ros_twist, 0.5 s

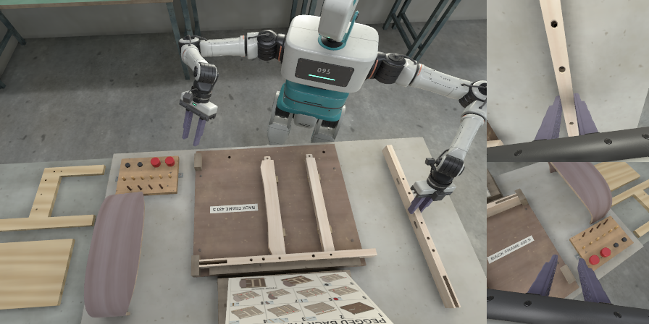R 496 -417 1058, 47 -17 -86, -34 -94 0, 43. L 452 496 858, 24 9 -97, -38 93 -1, 25. Base. Camera 982 -70 1911, -46 -13 -88, -28 96 0

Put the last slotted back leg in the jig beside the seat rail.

right_twist: {linear: {x: 0.000, y: 0.000, z: 0.000}, angular: {x: 0.00, y: 0.00, z: 0.00}}
right_gripper: {position: 0.043}
left_twist: {linear: {x: -0.022, y: -0.110, z: 0.178}, angular: {x: 0.01, y: -0.01, z: -0.32}}
left_gripper: {position: 0.000}
cmd_vel: {linear: {x: 0.000, y: 0.000}, angular: {z: 0.000}}
